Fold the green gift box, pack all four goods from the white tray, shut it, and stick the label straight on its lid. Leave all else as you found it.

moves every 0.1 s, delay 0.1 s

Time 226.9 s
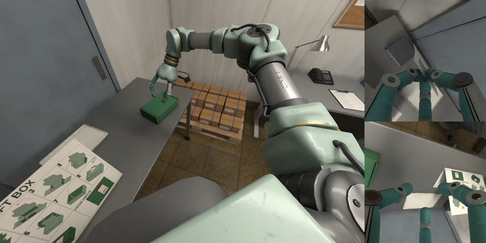C548 R478597376466591475453460421044t500470647i526515647m474515647e555535349 L318584275444579525428439532000t500508644i505497643m494496643e365549191

R509499498500502500500 L571499532501509501500
R509499498500503500500 L572499533500509501500
R508499498 L572499533500510501500
R507499497500503500500 L571500532501510500500
R507499497500503500500 L571500532501510500500
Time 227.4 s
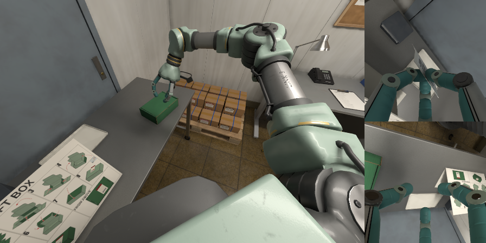C548 R480597376465591476450460423044t500470647i526515647m474515647e557534348 L345584288446578533433437540000t500508644i505497643m494496643e363545200

R507499497 L571500532501509500500
R508499497500503501500 L572499533501509501500
R508499498 L572499533501510501500
R508499498500503501500 L572499533501510501500e507484562
R508498498500503500500 L572499533501510500500e511485565
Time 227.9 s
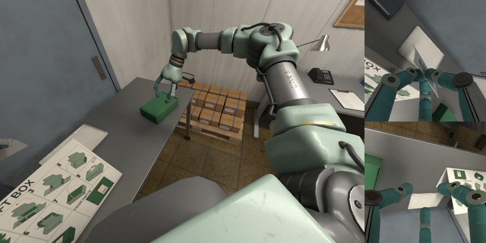C548 R482597375464590477447460425044t500470647i526515647m474515647e561534348 L373585302450577540440436547000t500508644i505497643m494496643e363541220

R508498497 L571499533501510500500e516484568
R507498497500503500500 L571500532501510500500
R507499497 L571500532501510501500
R507499497500503500500 L571500532501509501500e531484570
R507499497500503500500 L572499533501510501500e538481569
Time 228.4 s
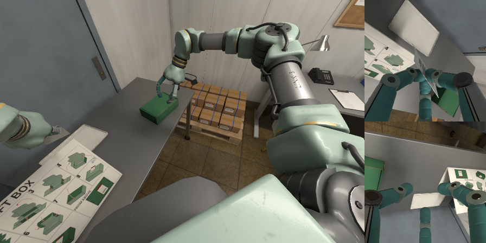C548 R485597375463590478445460427044t500470647i526515647m474515647e565534347 L400585316455576548447435554000t500508644i505497643m494496643e371535246

R507499497 L571499533501510501500e543478565
R507498497500503500500 L571499533501510501500e546479561
R507498497 L570499532501509500500e550485558
R507499496500503500500 L570499532501510500500e552487553
R507499497 L570499532501510500500e554489549
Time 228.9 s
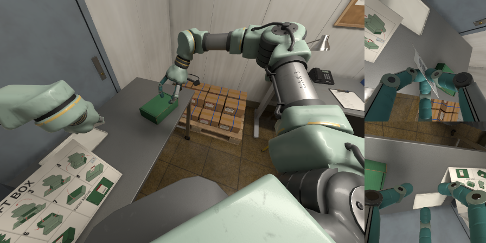C548 R487597374462590480442460429044t500470647i526515647m474515647e568534346 L428585329460575554455433559000t500508644i505497643m494496643e388526271

R506499497500503500500 L570500532501510500500e555493545
R506498497500503500500 L570500532501510501500
R506499496500503500500 L570500532501510501500e557498538
R506498496500503500500 L570499531501510501500e559497533
R505498496 L566499530501509500500e556499528
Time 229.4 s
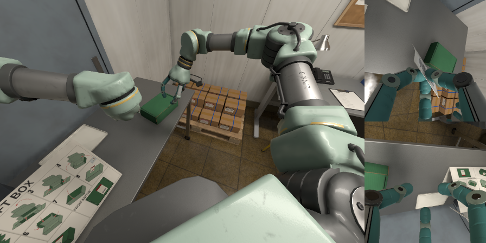C548 R490597373462590481439460432044t500470647i526515647m474515647e571534345 L456586343467574559464432564000t500508644i505497643m494496643e411523287

R503498497 L548499521501507500500
hold
hold
hold
hold
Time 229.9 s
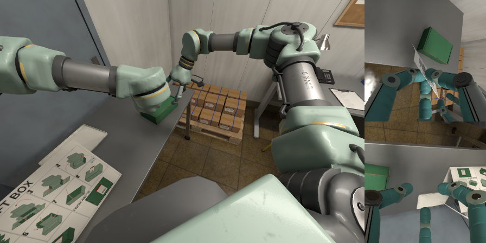C548 R490597373461590481439460432044t500470647i526515647m474515647e571533345 L467586349470573561468432566000t500508644i505497643m494496643e421522292

hold
hold
R501499498500501500500
hold
R499498497
